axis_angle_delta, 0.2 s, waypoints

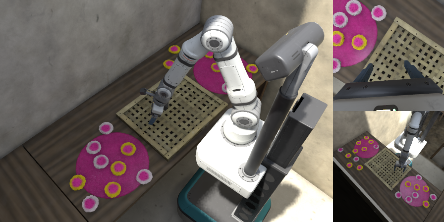R 443 158 136, 29 12 -95, 52 -85 5, 90. Base. Camera -155 822 1360, 36 -47 -80, -79 -62 1

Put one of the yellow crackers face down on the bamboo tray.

position: 0.8 5.3 -1.8; rotation: 0.59 -0.56 0.58 4.3
base: 0.0 0.0 0.0
